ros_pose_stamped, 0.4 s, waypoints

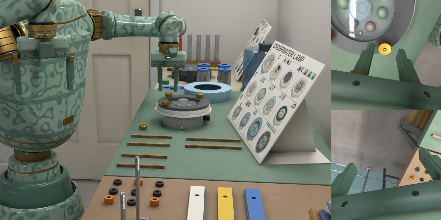R 358 -371 1038, -1 0 -100, 67 75 -1, 110. L 443 176 925, 0 0 -100, -94 -33 0, 40. Base. Camera 1089 -1316 1319, -39 88 -28, 91 40 0
right_pose: {position: {x: 0.3579, y: -0.3706, z: 1.0376}, orientation: {x: -0.356, y: -0.934, z: 0.003, w: 0.003}}
right_gripper: {position: 0.1100}
left_pose: {position: {x: 0.4431, y: 0.1761, z: 0.9250}, orientation: {x: 0.815, y: -0.579, z: 0.001, w: 0.002}}
left_gripper: {position: 0.0397}
base: {forward: 0.0000, left: 0.0000, turn_left: 0.000}

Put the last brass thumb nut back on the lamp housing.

right_pose: {position: {x: 0.3581, y: -0.3709, z: 1.0375}, orientation: {x: -0.356, y: -0.934, z: 0.003, w: 0.003}}
left_pose: {position: {x: 0.4361, y: 0.1206, z: 0.9364}, orientation: {x: 0.984, y: -0.179, z: 0.001, w: 0.002}}
base: {forward: -0.0001, left: 0.0001, turn_left: 0.000}
